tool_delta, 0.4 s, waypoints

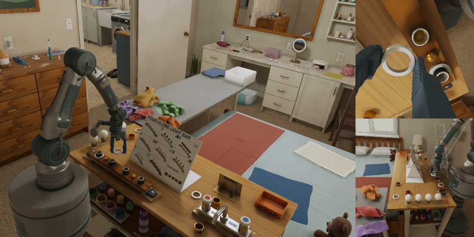R -300 949 1371, -12 99 0, -99 -12 -8, 54. Base. Camera 1863, 3 46 89, 100 -7 0

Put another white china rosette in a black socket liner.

R549519486500510427490
